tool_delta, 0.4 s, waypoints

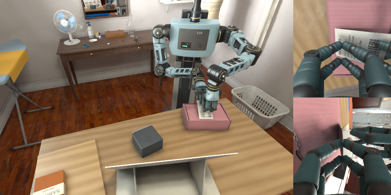R 319 620 786, -2 34 -94, -1 -94 -34, 0, tips 19 -4 129, 19 6 130, -19 6 130, -19 -4 129. L 319 609 709, 0 100 0, 2 0 100, 0, tips 19 6 130, 19 -7 130, -19 -8 130, -19 5 130. Base. Camera 1520, -1 60 80, 100 2 0

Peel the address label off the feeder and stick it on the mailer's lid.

R499500498500500500500t500515492i500471481m500469477r500525483 L500504542t500499500i500504499m500503499r500496499 B500500500
